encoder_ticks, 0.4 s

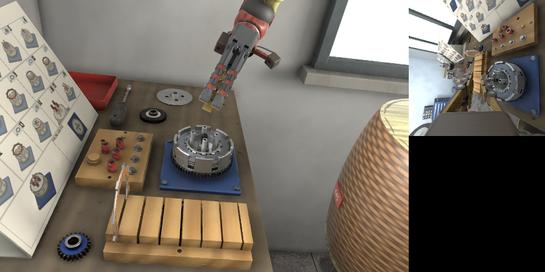R joints 30 25 32 103 63 71 -89, 500 -3 978, 17 88 -45, 23 -48 -85, 18. Torso joints 263. Base. Camera 432 551 1256, 11 -83 -55, -97 -20 12
2393,2337,2414,3220,2767,2854,1031,18,263,0,0,2048

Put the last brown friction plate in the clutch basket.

2247,2320,2390,3148,2661,2800,893,18,263,0,0,2048
